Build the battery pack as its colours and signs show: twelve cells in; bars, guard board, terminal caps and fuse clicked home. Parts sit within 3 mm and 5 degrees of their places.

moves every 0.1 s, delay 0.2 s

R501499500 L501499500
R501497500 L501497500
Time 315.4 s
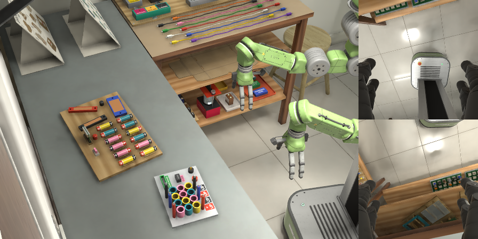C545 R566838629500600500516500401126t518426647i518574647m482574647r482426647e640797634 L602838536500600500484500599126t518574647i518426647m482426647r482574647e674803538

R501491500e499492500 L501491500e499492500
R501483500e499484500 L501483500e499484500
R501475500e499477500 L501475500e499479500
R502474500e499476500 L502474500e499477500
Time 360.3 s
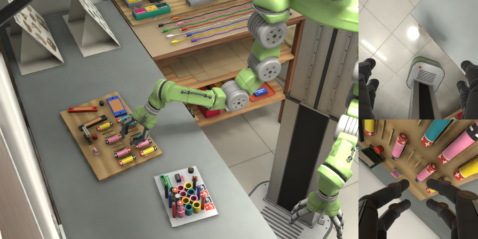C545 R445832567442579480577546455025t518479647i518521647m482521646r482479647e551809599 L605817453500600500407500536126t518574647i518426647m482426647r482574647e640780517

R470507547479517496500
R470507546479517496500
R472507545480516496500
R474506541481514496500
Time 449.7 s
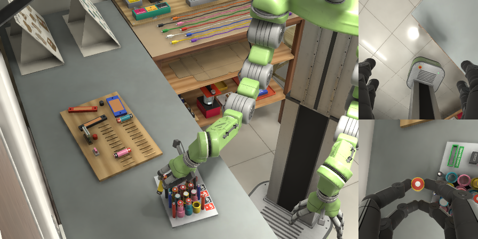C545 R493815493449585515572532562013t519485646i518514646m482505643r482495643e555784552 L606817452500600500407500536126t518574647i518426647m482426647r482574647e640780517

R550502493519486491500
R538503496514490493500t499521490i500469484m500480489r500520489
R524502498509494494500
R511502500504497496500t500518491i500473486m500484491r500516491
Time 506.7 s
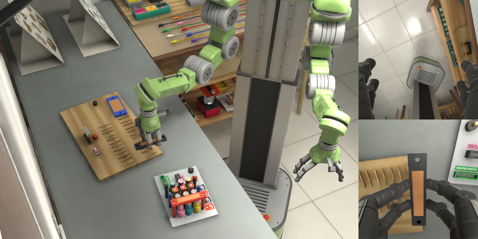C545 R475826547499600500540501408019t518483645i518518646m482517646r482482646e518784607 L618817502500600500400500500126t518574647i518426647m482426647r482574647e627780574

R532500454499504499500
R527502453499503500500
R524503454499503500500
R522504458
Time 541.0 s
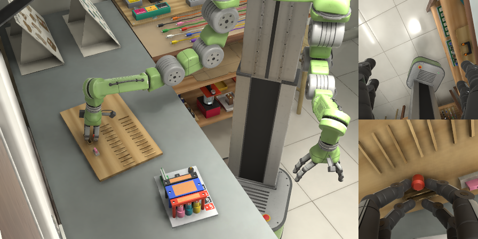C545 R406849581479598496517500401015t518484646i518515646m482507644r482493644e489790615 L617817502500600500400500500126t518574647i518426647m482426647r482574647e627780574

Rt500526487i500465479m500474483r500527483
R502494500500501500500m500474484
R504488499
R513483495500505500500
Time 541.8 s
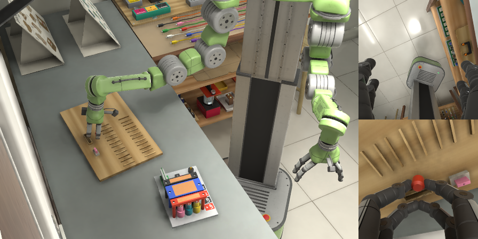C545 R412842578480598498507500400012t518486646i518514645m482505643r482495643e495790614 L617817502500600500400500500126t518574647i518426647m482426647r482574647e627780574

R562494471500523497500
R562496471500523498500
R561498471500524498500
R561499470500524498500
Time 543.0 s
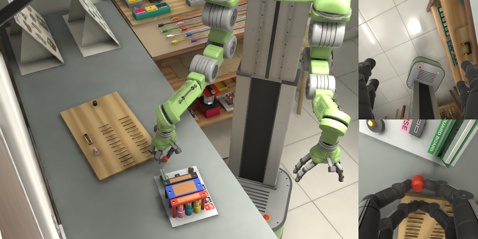C545 R486839542489598515420500440012t518486646i518514645m482505643r482495643e524779603 L618817502500600500400500500126t518574647i518426647m482426647r482574647e627780574

R546503478501518501500
R535502484500514500500
R523501490500509500500
R511500496
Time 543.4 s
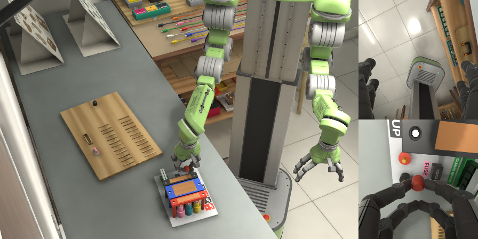C545 R507840532492598519407500463012t518486646i518514645m482505643r482495643e529775595 L618817502500600500400500500126t518574647i518426647m482426647r482574647e627780574

hold
hold
hold
R500499501500501500500
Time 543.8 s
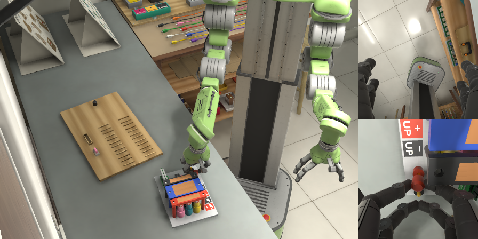C545 R511841530493598520405500468012t518486646i518514645m482505643r482495643e530774594 L618817502500600500400500500126t518574647i518426647m482426647r482574647e627780574

hold
R500501501500500499500
R499504501501499497500
R499505501501499496500
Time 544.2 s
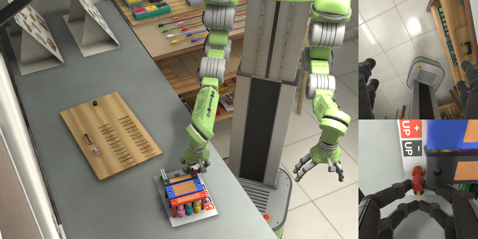C545 R511841530493598520405500469012t518486646i518514645m482505643r482495643e529774593 L618817502500600500400500500126t518574647i518426647m482426647r482574647e627780574

R499505501
R499504502
R500504503
R500505503
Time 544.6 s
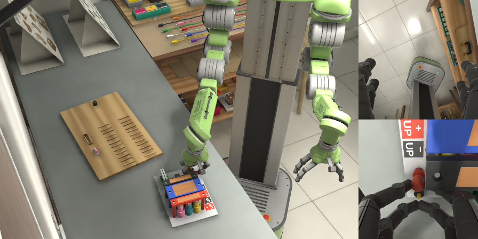C545 R511843530497598521405504468012t518486646i518514645m482505643r482495643e528775592 L618817502500600500400500500126t518574647i518426647m482426647r482574647e627780574

R500505502
R500506501
R500506500
R500505500500500500500
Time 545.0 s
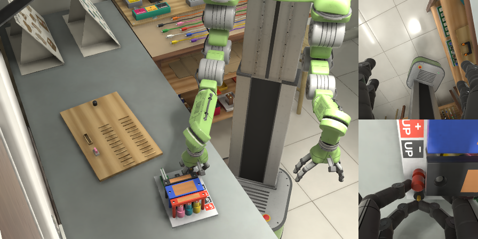C545 R511845531497598521405504468012t518486646i518514645m482505643r482495643e528776593 L618817502500600500400500500126t518574647i518426647m482426647r482574647e627780574

hold
hold
hold
R501504502
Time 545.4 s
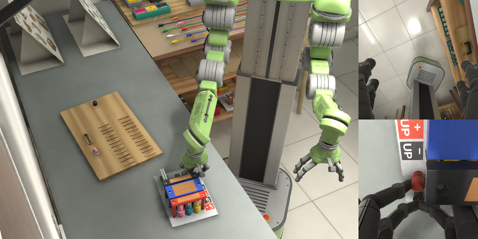C545 R511846530497598521405504468012t518486646i518514645m482505643r482495643e528776592 L618817502500600500400500500126t518574647i518426647m482426647r482574647e627780574

R501506503
R501511504501500500500
R501515506502500500500
R501516506
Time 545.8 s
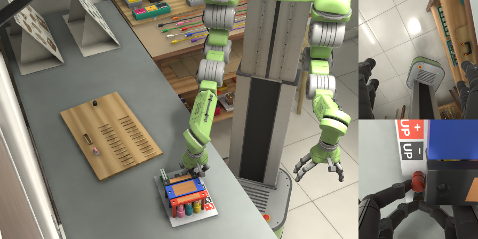C545 R511847530497598520405503468012t518486645i518514645m482505643r482495643e528777593 L618817502500600500400500500126t518574647i518426647m482426647r482574647e627780574

R501518506
R501518506503500499500
R501517506
R501512505
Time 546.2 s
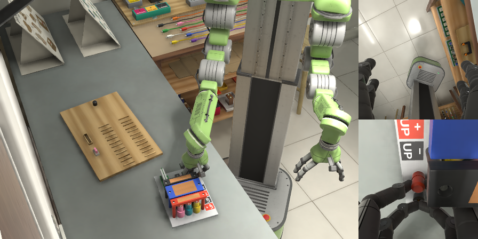C545 R511847530496598520405503468012t518487645i518514644m482505643r482496642e528777592 L618817502500600500400500500126t518574647i518426647m482426647r482574647e627780574

R501507504502500500500
R500501502501500500500
R500497501
R500496501
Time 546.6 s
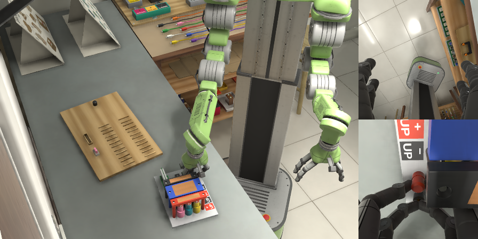C545 R511847530496598521405503468012t518486645i518514644m482505643r482495643e528777592 L618817502500600500400500500126t518574647i518426647m482426647r482574647e627780574

hold
hold
R501499501t500513494i500481492m500486493r500514493
R501501501t500499500i500499500m500499500r500501500
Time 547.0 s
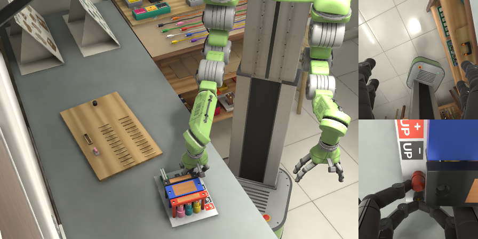C545 R511846530497597522405504468012t518486646i518514645m482505643r482495643e528776592 L618817502500600500400500500126t518574647i518426647m482426647r482574647e627780574

Ri500501500m500501500r500499500
Rt500498500i500501500m500501500r500499500
Ri500501499m500501499r500499499
R500501501t500497500i500501500m500502500r500498500
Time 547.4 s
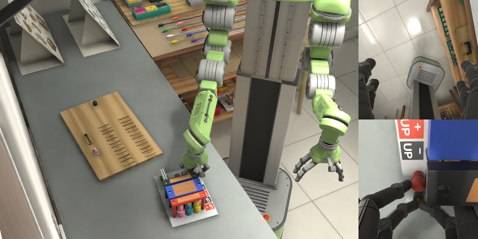C545 R511846530497598522405504468017t518484646i518517646m482507644r482493644e528776592 L618817502500600500400500500126t518574647i518426647m482426647r482574647e627780574

Rt500495500i500506500m500510501r500490501
R500499502i500507501m500511502r500488502
R500495502m500511502r500489502
R498490503499499500500t501499501i500501501m500507502r500493502
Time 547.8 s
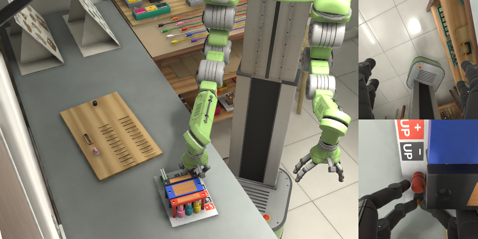C545 R511847530497598522405504468026t518479646i518521645m482514644r482486645e528776592 L618817502500600500400500500126t518574647i518426647m482426647r482574647e627780574

R491485510499497500500i500499501
R483483518499494499500r500498501
R471487530499489499500
R462492539498485499500r500499500
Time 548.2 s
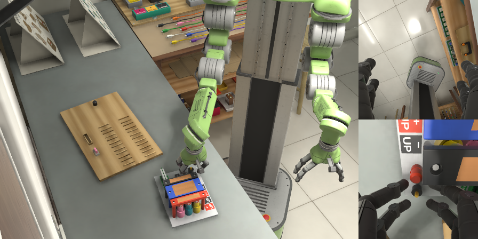C545 R507842534496598520407504464028t519478647i518523647m482521646r482479646e528775596 L618817502500600500400500500126t518574647i518426647m482426647r482574647e627780574

R457495545498483499500
R456495546499483499500
R456496546499483500500
R456497545499482500500
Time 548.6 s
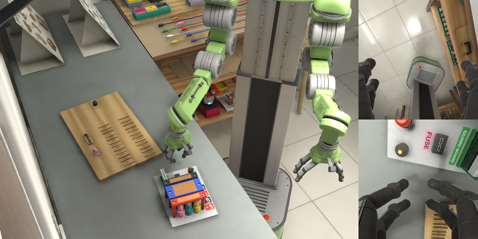C545 R490839551494599516418504443028t519478647i518522647m482521646r482478646e526781611 L618817502500600500400500500126t518574647i518426647m482426647r482574647e627780574

R456498545499482500500
R456499546500483500500
R456500546500483501500
R455500546499483501500
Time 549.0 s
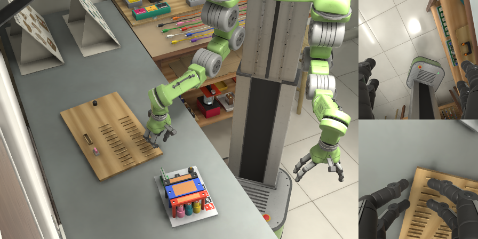C545 R471838569491599511435503424028t519478647i518522647m482521646r482478646e525786621 L618817502500600500400500500126t518574647i518426647m482426647r482574647e627780574

R455500546499482501500
R456499545500482502500
R456499545500483502500
R456500545500483502500
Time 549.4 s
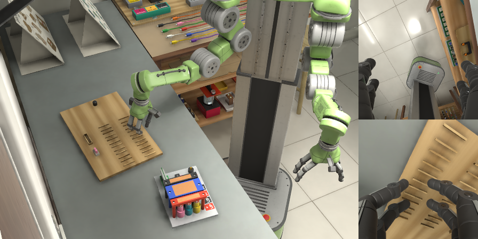C545 R453838588488599507456501410028t519478647i518522647m482521646r482478646e523790626 L618817502500600500400500500126t518574647i518426647m482426647r482574647e627780574

R456500544500483502500
R458500542500484502500
R460501540500485503500
R461502539500485503500
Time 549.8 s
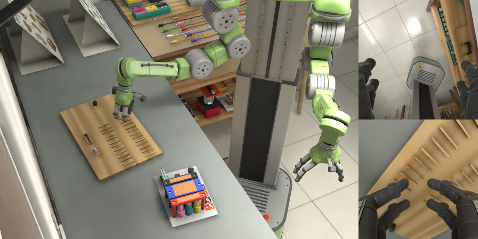C545 R434838606485599503479500402028t519478647i518522647m482521646r482478646e515793628 L617817502500600500400500500126t518574647i518426647m482426647r482574647e627780574

R462502539500485503500
R462502538501485503500
R463502537501486503500
R465501534500487503500
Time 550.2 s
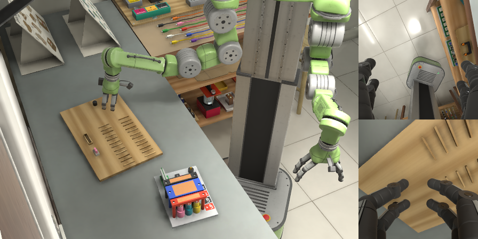C545 R418839622482598499501499400028t519478647i518522647m482521646r482478646e504794632 L617817502500600500400500500126t518574647i518426647m482426647r482574647e627780574

R474501526500490502500
R484500517501494502500
R492499508
R498499503500499501500
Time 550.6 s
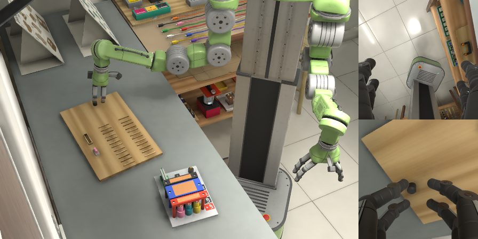C545 R407840633480598497516500401028t519478647i518522647m482521646r482478646e495792636 L617817502500600500400500500126t518574647i518426647m482426647r482574647e627780574

hold
hold
R493498500
R486498500
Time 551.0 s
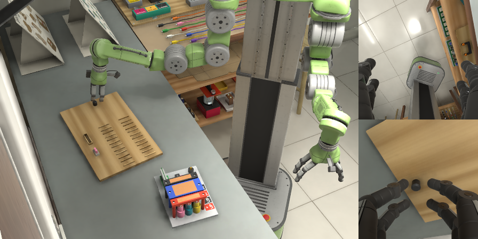C545 R406840634479598497517500401028t519478647i518522647m482521646r482478646e495792636 L617817502500600500400500500126t518574647i518426647m482426647r482574647e627780574

R482498501
R484500501
R491499501
hold
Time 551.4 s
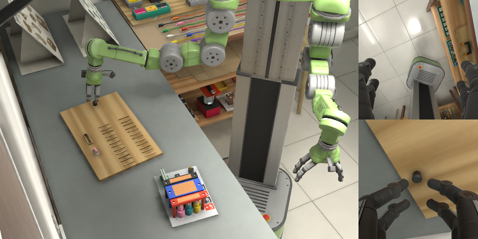C545 R399840634480598497516500401028t519478647i518522647m482521646r482478646e488790636 L617817502500600500400500500126t518574647i518426647m482426647r482574647e627780574

hold
hold
hold
hold
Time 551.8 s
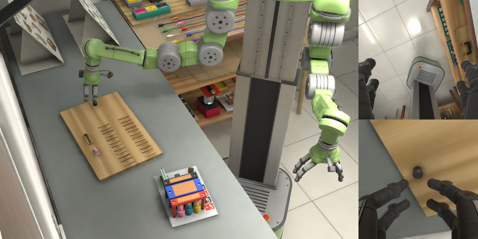C545 R399840634479598497516500401028t519478647i518522647m482521646r482478646e488789636 L617817502500600500400500500126t518574647i518426647m482426647r482574647e627780574

R500505500
R500510500
R501516501
R502518501
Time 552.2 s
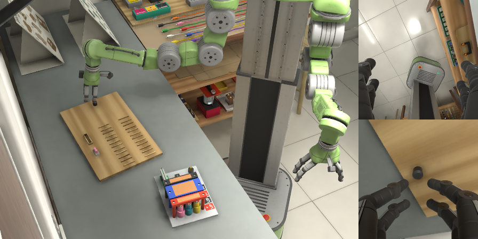C545 R398842633480598497516500401028t519478647i518522647m482521646r482478646e488790636 L617817502500600500400500500126t518574647i518426647m482426647r482574647e627780574

R502514501
R501508500t500503500i500497500m500498500r500502500
R501503501t500509500i500491500m500493500r500508500
R502501501t500503499i500496499m500497499r500503499
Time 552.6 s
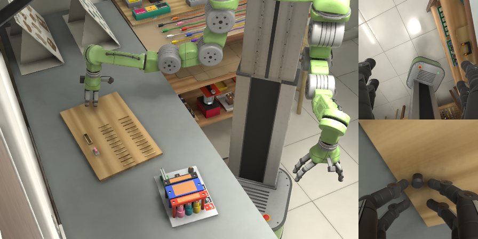C545 R398848634480598497516500401027t519479647i518522647m482521646r482478646e488792636 L617817502500600500400500500126t518574647i518426647m482426647r482574647e627780574

Rt500511496i500484494m500484495r500516495
Rt500501500i500499500m500497501r500503501
R501499500t500499501i500501501r500502502
Rt499500500i500500501m500503502r500498502
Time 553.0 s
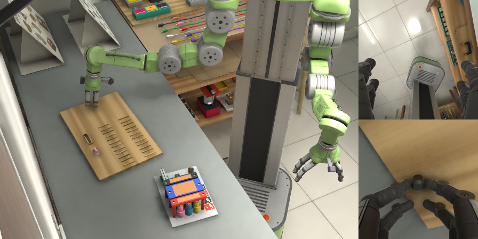C545 R398849634479598497516500401016t519484646i518516646m482510644r482490644e488792636 L617817502500600500400500500126t518574647i518426647m482426647r482574647e627780574

Rt500511495i500484493m500487494r500513494
Rt500521490i500471485m500473485r500527485
Rt500526486i500464478m500468479r500532479
Rt500525487i500466480m500474483r500526483
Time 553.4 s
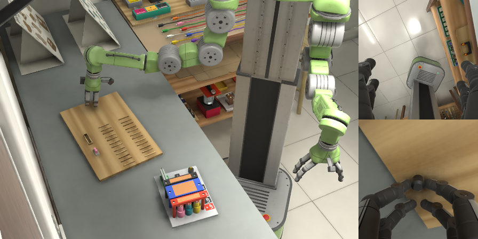C545 R398849633479598497516500401014t519485646i518515645m482506643r482494643e488792636 L617817502500600500400500500126t518574647i518426647m482426647r482574647e627780574

R501498501t500525487i500465480m500474483r500526483
R502494501m500474484
R504489499
R511484491500501500500
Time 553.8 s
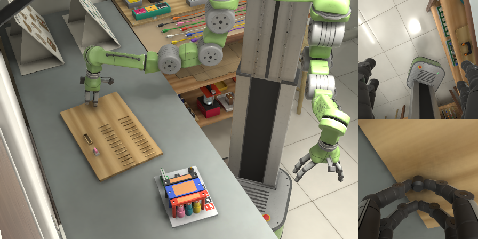C545 R398848634479598497516500401012t518486645i518514645m482505642r482495643e488792636 L617817502500600500400500500126t518574647i518426647m482426647r482574647e627780574

R521482482500502500500
R534485471500504500500
R544490462500505500500
R549493457500505499500
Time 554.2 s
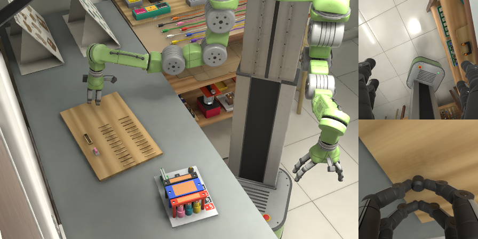C545 R406842626479598497513500401012t518486645i518514645m482505642r482495643e496793633 L617817502500600500400500500126t518574647i518426647m482426647r482574647e627780574

R550495456500504499500
R550496455499505499500
R551497455499505499500
R551498455500505499500
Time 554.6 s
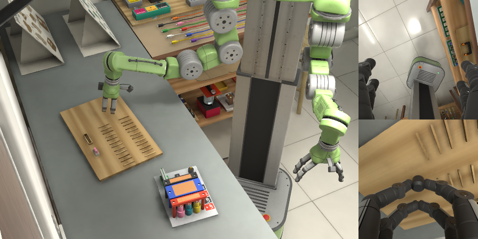C545 R426839608478598499506500400012t518486645i518514645m482505642r482495643e512795629 L618817502500600500400500500126t518574647i518426647m482426647r482574647e627780574

R551499455500505499500
R551499455499505499500
R550499455499505499500
R551500455499505499500
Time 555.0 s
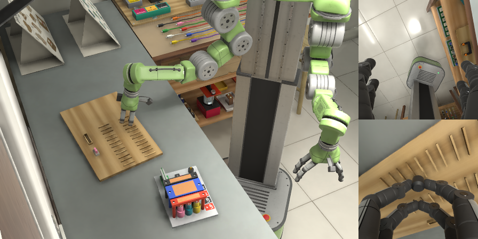C545 R447839589478598501499501400012t518486645i518514645m482505642r482495643e525795628 L617817502500600500400500500126t518574647i518426647m482426647r482574647e627780574

R550500455499505499500
R549500456499505499500
R548501457500504499500
R546502459500504499500
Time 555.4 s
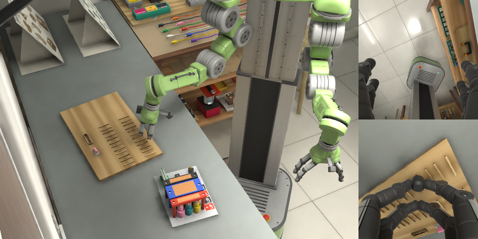C545 R468839570479598502491500400012t518486645i518514645m482505642r482495643e530792627 L618817502500600500400500500126t518574647i518426647m482426647r482574647e627780574

R545502460499504499500
R544502461499505499500
R543502462499505499500
R541502463499504500500
